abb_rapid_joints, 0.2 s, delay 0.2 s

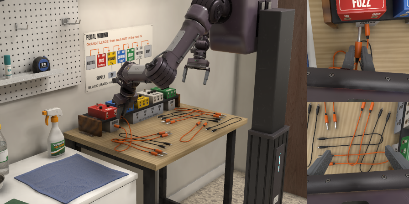R joints 42 56 -53 83 -79 4 4, 448 -262 184, -10 46 -88, 98 21 0, 110. L joints 11 42 -30 93 -44 -45 71, 508 248 105, 40 -6 -91, -15 -99 0, 13. Torso joints 914. Base. Camera -833 1639 741, 61 -74 -28, -77 -64 1
T_ROB_R: MoveAbsJ [41.7,56.1,-52.8,82.5,-78.8,4.4,3.6], vmax, fine, tool0;
T_ROB_R: g_MoveTo 110.0;
T_ROB_L: MoveAbsJ [10.9,42.1,-30.3,92.6,-43.8,-44.6,71.3], vmax, fine, tool0;
T_ROB_L: g_MoveTo 12.7;
Set_torso [913.9];
Set_base [0.0,0.0,0.0];

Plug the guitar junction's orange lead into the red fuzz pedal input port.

T_ROB_R: MoveAbsJ [41.6,56.2,-52.8,82.7,-78.7,4.3,3.7], vmax, fine, tool0;
T_ROB_L: MoveAbsJ [10.7,40.5,-30.0,89.8,-38.4,-47.3,73.7], vmax, fine, tool0;
T_ROB_L: g_MoveTo 0.0;
Set_base [0.0,-0.1,0.0];
